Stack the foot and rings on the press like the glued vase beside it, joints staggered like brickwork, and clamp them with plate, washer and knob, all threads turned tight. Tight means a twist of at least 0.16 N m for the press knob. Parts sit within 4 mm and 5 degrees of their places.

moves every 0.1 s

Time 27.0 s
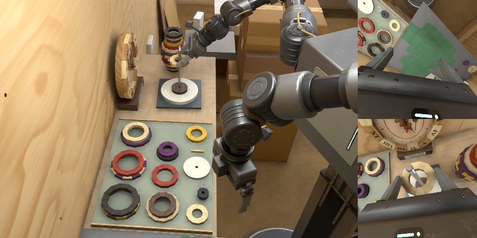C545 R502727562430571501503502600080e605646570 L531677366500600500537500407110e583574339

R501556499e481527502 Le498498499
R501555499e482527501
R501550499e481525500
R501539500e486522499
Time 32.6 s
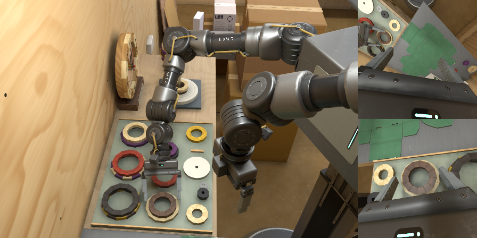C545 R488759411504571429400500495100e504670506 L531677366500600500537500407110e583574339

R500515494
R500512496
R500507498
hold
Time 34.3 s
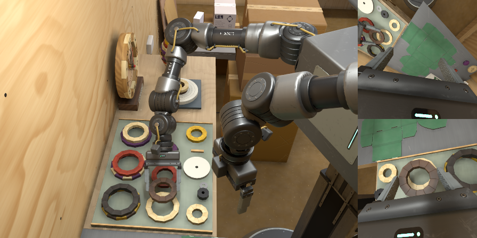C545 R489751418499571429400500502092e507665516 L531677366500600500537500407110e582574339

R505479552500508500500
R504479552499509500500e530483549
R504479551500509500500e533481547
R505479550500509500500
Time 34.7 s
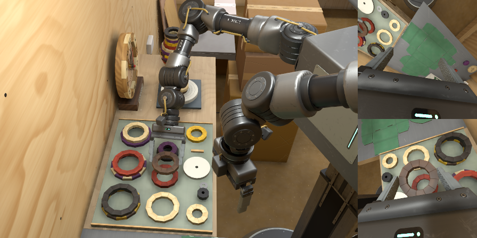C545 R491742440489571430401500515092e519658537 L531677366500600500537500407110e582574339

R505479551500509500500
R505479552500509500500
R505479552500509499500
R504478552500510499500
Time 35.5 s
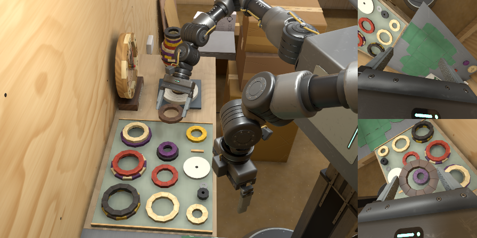C545 R495725484471571435409500541092e560651565 L531677366500600500537500407110e582574339

R504479551500509500500e551505513
R504479552500510500500e546504510
R504479552500509500500e541501507
R504478552500509500500e537500505
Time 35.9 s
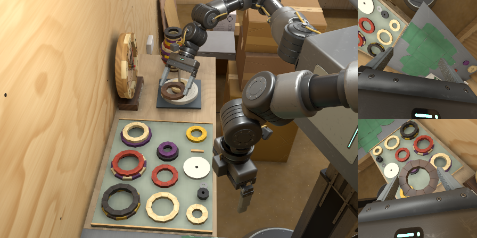C545 R497716506462570440415500553092e580653570 L531677366500600500537500407110e582574339

R505479551500509500500e533500503
R504478552500510500500
R504479552500510500500
R504480553501509499500
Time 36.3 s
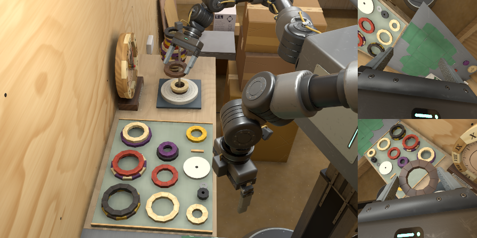C545 R499707527455570445423500564092e593651571 L531677366500600500537500407110e582573339

R504480553501509500500e517492501
R504482552500508500500e512494499
R505486551500506500500
R505492548500504500500
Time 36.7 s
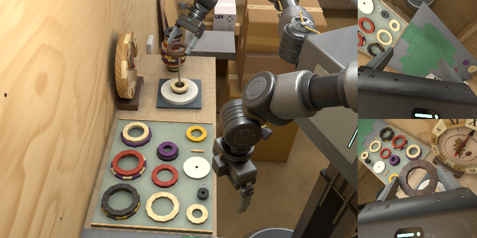C545 R501699549449570450430500572092e599648570 L531677366500600500537500407110e582573339

R503501537
R502507523
R500509510
R500506503
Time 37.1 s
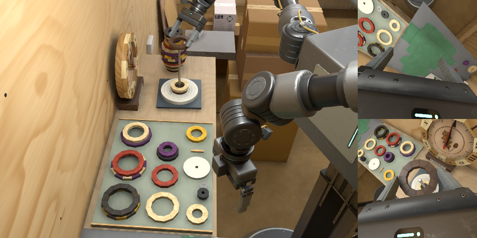C545 R502701561448570451432500573092e598645570 L531677366500600500537500407110e582573339

R500503500
hold
hold
hold
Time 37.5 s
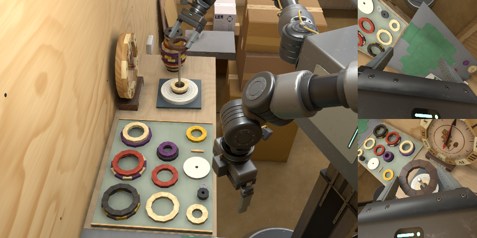C545 R502702561448571452432500573092e598646570 L531677366500600500537500407110e582573339

R500507499
R500517499
R500531500e498514501
R500543500e496519500
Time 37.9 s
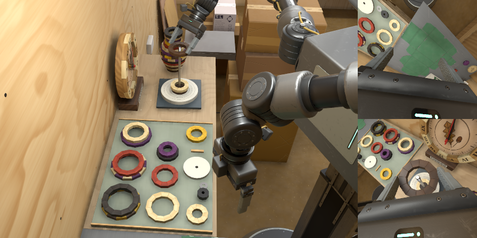C545 R502712561448571451432500573092e597648570 L531678366500600500537500407110e582574339

R500551500e494520499
R500554500e491521500
R501555501500500500500
R500553500
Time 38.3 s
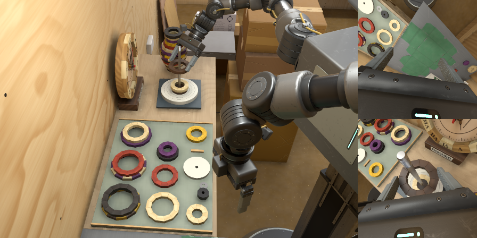C545 R502734561448570451431501573092e593657570 L531677366500600500537500407110e583574339

R501551500
R501547500e487523496
R501537500
R500525500
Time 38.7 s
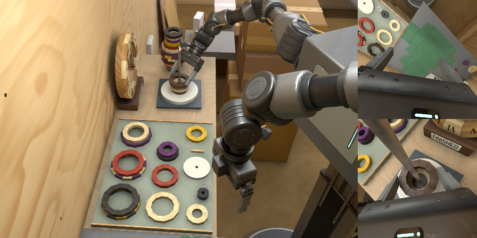C545 R502752561448570451431500573092e587666569 L531677366500600500537500407110e582574339

R501515500
R501507500500500500511
hold
hold
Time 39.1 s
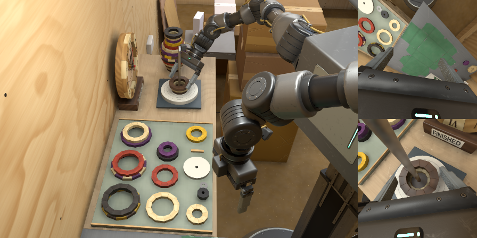C545 R502755561448570451431500573103e586668568 L531677366500600500537500407110e582574339

R501500500
hold
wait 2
R503493503
R507484506
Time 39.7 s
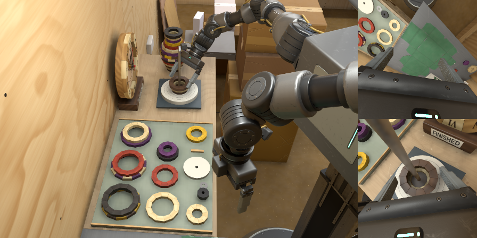C545 R503753562448570451431500573103e586667569 L531677366500600500537500407110e582574339

R515471509
R520463509500501500460
R525468496500504500460e541485500
R524479479500507500460e548498496
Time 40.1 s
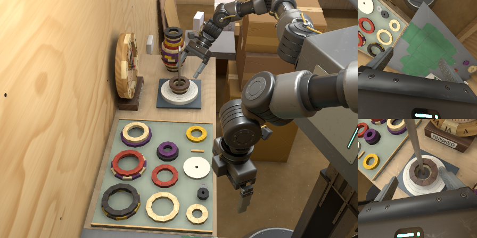C545 R511741562447570453434500575093e598660570 L531677366500600500537500407110e582574339

R515489462500510500460e545510493
R502495451500512500460
R488498448500511500460
R478499449499510500464
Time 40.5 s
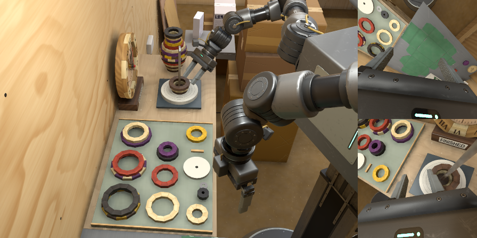C545 R511738543440571463447500585040e611665567 L531677366500600500537500407110e583574339

R471499450499508500500e482518500
R468499451500508500500e472518501
R467498453500508500500e462513502
R467498455500508500500e455508502
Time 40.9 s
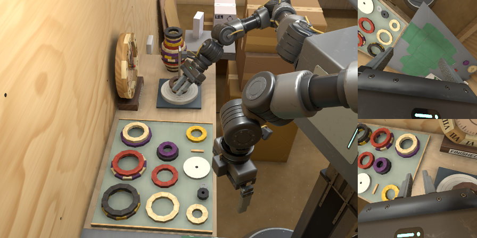C545 R498738523436571470458501591026e600671567 L531677366500600500537500407110e582574339

R464498455500508500500e444504500
R463498460500508500500e435492498
R468498473501507500500e433465500
R476499483500506500500e440456497
